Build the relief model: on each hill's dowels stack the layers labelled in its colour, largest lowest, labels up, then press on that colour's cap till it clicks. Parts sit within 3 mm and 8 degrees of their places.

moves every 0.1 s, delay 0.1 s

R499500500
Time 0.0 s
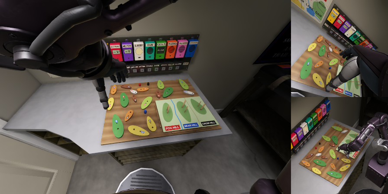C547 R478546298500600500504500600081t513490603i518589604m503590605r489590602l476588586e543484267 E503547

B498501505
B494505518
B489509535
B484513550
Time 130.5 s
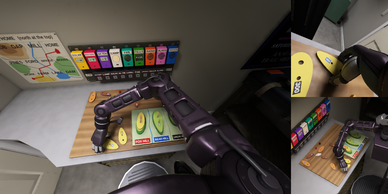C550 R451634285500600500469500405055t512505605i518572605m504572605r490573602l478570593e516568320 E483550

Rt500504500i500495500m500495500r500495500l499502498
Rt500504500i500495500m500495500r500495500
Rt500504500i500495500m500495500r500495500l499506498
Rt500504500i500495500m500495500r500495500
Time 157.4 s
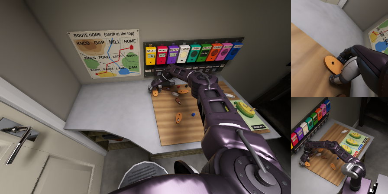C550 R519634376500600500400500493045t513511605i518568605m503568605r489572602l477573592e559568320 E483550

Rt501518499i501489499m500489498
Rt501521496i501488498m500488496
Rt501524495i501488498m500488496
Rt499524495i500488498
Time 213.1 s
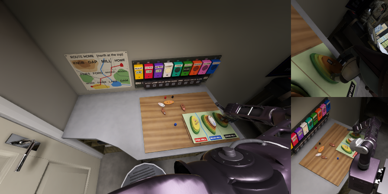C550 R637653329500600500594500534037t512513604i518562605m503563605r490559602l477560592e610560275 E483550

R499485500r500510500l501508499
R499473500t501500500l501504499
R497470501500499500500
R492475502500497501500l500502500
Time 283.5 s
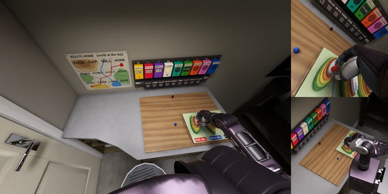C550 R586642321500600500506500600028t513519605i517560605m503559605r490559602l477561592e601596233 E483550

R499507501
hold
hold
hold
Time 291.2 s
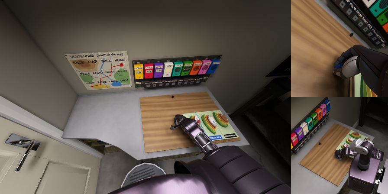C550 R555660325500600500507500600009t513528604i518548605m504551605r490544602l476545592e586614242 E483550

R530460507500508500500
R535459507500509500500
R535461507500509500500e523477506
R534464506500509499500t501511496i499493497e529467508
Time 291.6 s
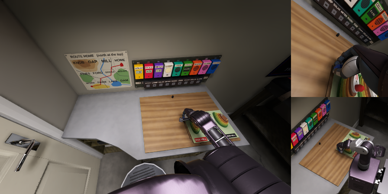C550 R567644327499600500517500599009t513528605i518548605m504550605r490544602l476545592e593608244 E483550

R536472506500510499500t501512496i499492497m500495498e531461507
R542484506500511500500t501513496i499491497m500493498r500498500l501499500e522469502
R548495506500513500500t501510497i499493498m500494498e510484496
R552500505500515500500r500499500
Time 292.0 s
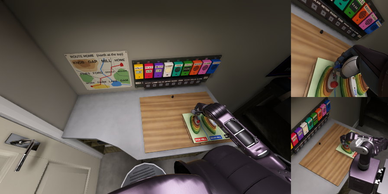C550 R583635330499600500531500595008t513528604i518547605m503550606r490543602l477545592e603594246 E483550

R554504504500516499500t501512496i499492497
R554509502500516499500t501514496i499491497m501494497
R543511501500513499500m501493497
R526510500500508499500
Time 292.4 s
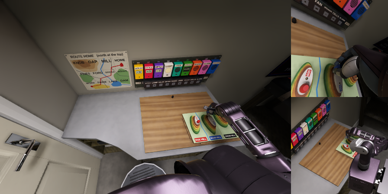C550 R605637331499600500550500586008t513528604i518547606m503550605r490542602l477544592e604594244 E483550

R511508500t501514495
R503507499500501499500
R501505499
hold
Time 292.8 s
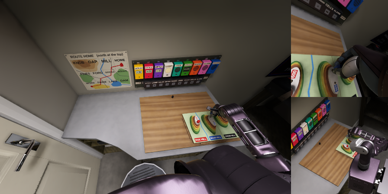C550 R610641331500600500555500584008t513528604i518547606m504550606r490542602l477544592e603595244 E483550

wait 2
R499501501
R499503501499500500500
R499505500
R499506500
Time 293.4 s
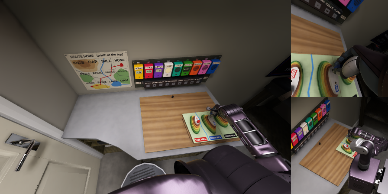C550 R610642331500600500555500584008t513528604i518547606m504550606r490542602l477544592e603595244 E483550

R499506500
R499506500
R499505500
R499504500
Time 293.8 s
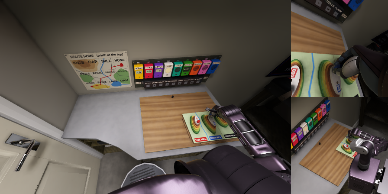C550 R610644331500600499555501584008t513528604i518547606m504550606r490542602l477544592e602596244 E483550

hold
hold
hold
Rt501507498i499495498m500496498
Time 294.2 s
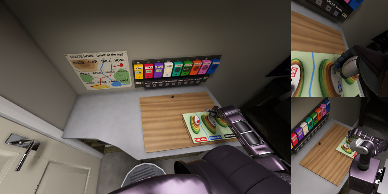C550 R610645331500600499555501584008t513528604i518547606m504550606r490542602l477544592e602596244 E483550

R499499500t501500500i500499500m500499500
Rt500498500i500502500m500502500r500502500l500502500
Rt500497500i500504500m500505500r500505500l500505500
R498499500t500494499i500510499m500508499r500511500l500511500
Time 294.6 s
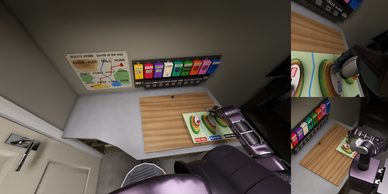C550 R610645331500600499555501584012t513526605i518549606m503551606r490543602l477545592e602596244 E483550

R498498500t499495500m500506500l500509500
R499494500t499498500i500505500m500502500r500509500
R499490500l500505500
R499487500i499499500e505493500
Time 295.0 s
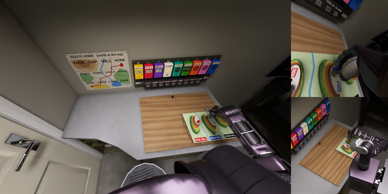C550 R610644331500600499555501584024t513521604i518558605m503557605r490555602l477555592e602596244 E483550

R499487500e505493500
R499491500e503495500
Re501498500
hold
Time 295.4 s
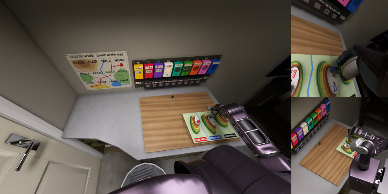C550 R610640331500600499555501584023t512522604i517557605m503557605r490557602l477558592e604594244 E483550

hold
R500500500t500505500i500495500m500495500r500495500l500495500
R501501499
Rt500505500i500495500m500495500r500495500l500494499
Rt500504500i500495500m500495500r500495500l500494499
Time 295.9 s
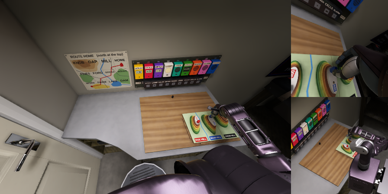C550 R611640331500600499555501584015t513526604i517552605m503553605r490552602l477554592e604594244 E483550

R499499500501500500500t500504500i500495500m500495500r500495500l500494500
Rt500504500i500494500m500495500r500494500
Rt500505500i500494500m500495500r500494500l500495500
R499500501t500505500i500494500m500495500r500495500l500496500
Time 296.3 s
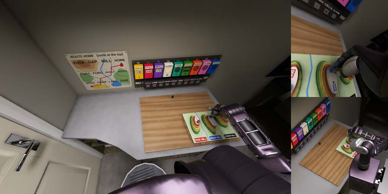C550 R611640331500600500555500584004t513530605i517546606m503547606r490546602l477548592e603594243 E483550

R499501501t500505500m500496500l500497500
R499501500t500502499m500499499
R498503500t501508497i500495498m500498499r500496500l500495500
R498505500
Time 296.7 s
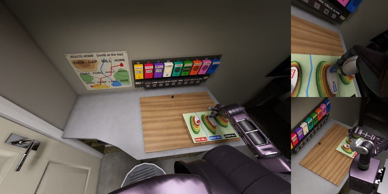C550 R611640331500600500555500584000t513533605i517542605m503543605r490542602l477544592e603594243 E483550

R499507500
R499509500
R499510500
R499512500
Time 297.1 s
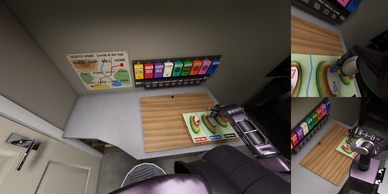C550 R611641332500600501554499584000t512534604i518540605m503543605r490539603l476540592e604595244 E483550

R499513500
hold
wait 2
R499507500t501505498i499499499m501499499r500501500l500502500
R499503500t501497500i500509502m500506500r499509501l498510501
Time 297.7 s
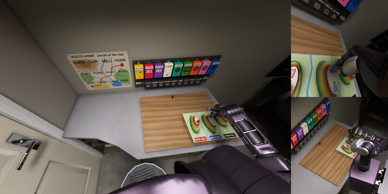C550 R611641332501600501554499584000t512534604i518540605m503543605r490539603l476540592e604595245 E483550

R499500500t500489500i501516501m500510500r499517500l499519501
R498498500t501486501i501518501m500513501r499518500l500519500
R498498499t501485501i500515499m500511500r501512499l501510499
Rt500493500i499507499m500506500r501506499l502505499
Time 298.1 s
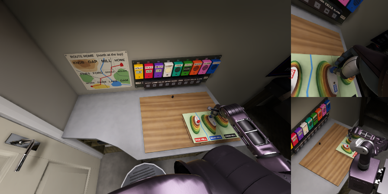C550 R611641331500600500555500584015t512526604i518553606m503553605r489553603l475556593e603594243 E483550

Rt500498500
Rr500501500
hold
hold
R498504500
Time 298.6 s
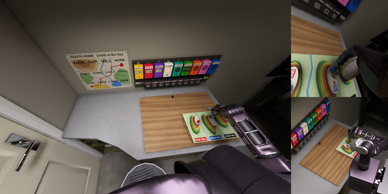C550 R611640331500600500555500584028t513519604i517560605m503559605r489559602l477561592e603594243 E483550

R498508500
R499511500
R500510500
R499506500
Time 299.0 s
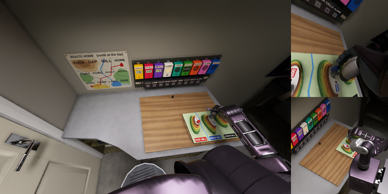C550 R610642331500600500555500584028t513519604i517560605m503559605r489560602l477561592e602596243 E483550

hold
hold
R499501500t500505500i500495500m500495500r500495500l500496500
hold
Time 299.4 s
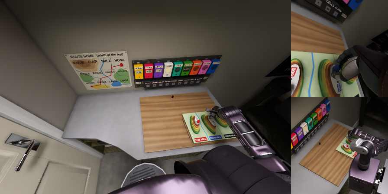C550 R610645331500600500555500584027t513519604i517559605m503559605r489559602l477561592e602596243 E483550

Rt500505500i500495500m500494500r500495500l500495500
Rt500504500i500495500m500494500r500495500l500495500
Rt500504500i500495500m500494500r500495500l500495500
Rt500504500i500494500m500494500r500495500l500495500
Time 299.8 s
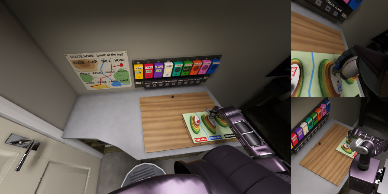C550 R611645331500600500555500584014t513525605i517553605m503551606r489552602l477554592e602596243 E483550

Rt500499500i500494500m500499499r500495500l500494500
Rt500504499i500498499m500498499r500494500l500494500
Rt501511497i500496498m501496498
Rt501515495i500495497
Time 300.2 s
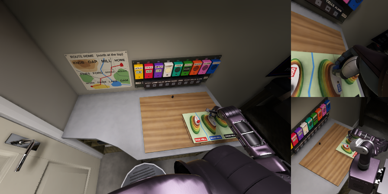C550 R611645331500600500555500584012t513526605i517550606m503550606r489546602l477547592e602596243 E483550

Rt500511497i500495498
R499498501i500494498m500494498r500499500l500499500
hold
R499497501l500499500
R499497500t501513496i499494498
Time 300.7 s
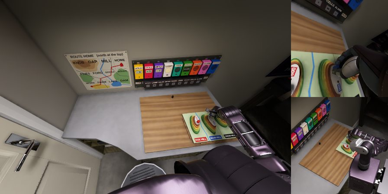C550 R610645331500600500555500584010t513527605i518549605m503550606r489543602l477545592e602596243 E483550

Rt501514495
Rt501516495i499493498m501494497
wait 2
R499500500t500508498i500496499m500496499
R499502500t500500499i500500499m499500500
Rt500498500i500502500m500502500r500502500l500502500
Rt500496500i500504500m500504500r500505500l500505500
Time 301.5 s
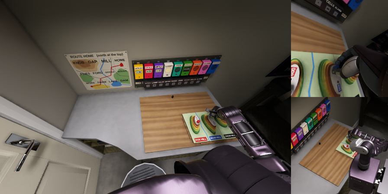C550 R611645331500600500555500584011t513526605i518550605m503550607r489543602l477545592e602596243 E483550

Rt500491500i500510500m500511499r500512500l500514500
R499498500i500508500m500509499r500515500l500512500
R498485500t499496500m500505499
R498473501t499500500l500505500e509487502
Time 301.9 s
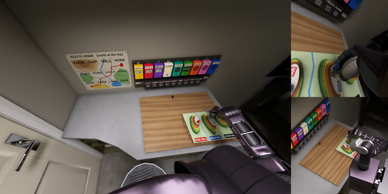C550 R611645331500600500555500584028t513519605i518558605m503559606r489554602l477557592e602596243 E483550

R497474503
R494483506
R486491516
R476496527
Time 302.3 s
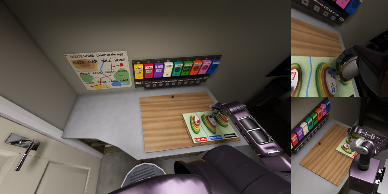C550 R610636332500600500555500584029t513519605i518560605m503560605r489560602l477561592e604592245 E483550

R468500537e499498541
R465503541e499490548
R464505541e494494549
R465507541e483507546
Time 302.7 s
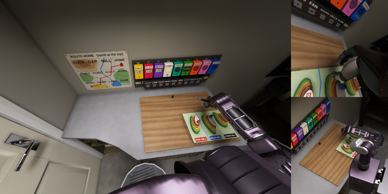C550 R599636345500600500555500584029t513519605i518560605m503560605r489560602l477561592e604591260 E483550

R464508541
R463508542
R462508542
R463507542
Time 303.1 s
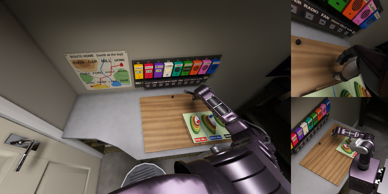C550 R585639361500600499555500584029t513519605i518560605m503560605r489560602l477562592e595596277 E483550

R463507542
R464507541
R468507536
R474506528
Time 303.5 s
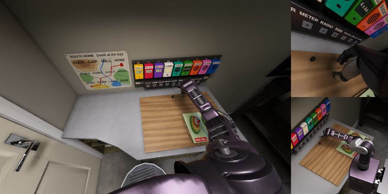C550 R572642376500600499555501584029t513519605i518560605m503560605r489560602l477562592e577601293 E483550

R481504520
R488502512
R493500505
hold
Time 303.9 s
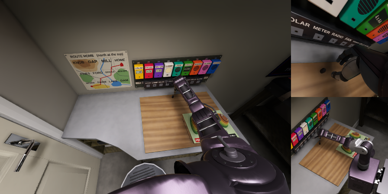C550 R563644388500600500555500584029t513519605i518560605m503560605r489560602l477562592e567600301 E483550

R499499499
hold
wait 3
R500499498
R501499498
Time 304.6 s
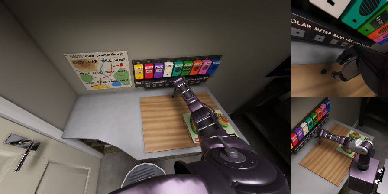C550 R562645388500600500555500584029t513519605i518560605m503560605r489560602l477562592e566600302 E483550

hold
hold
hold
R498510499
R497521500
